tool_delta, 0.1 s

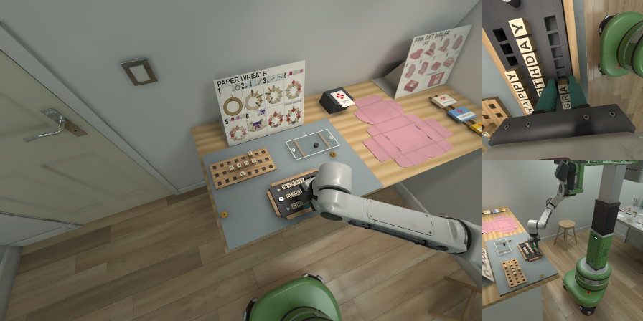R 242 611 160, 1 100 0, 34 0 -94, 27. Base. Head -20 61. Camera 670, 0 87 49, 100 0 0

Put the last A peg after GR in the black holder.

R500500500500500500502 B500500500 E501500
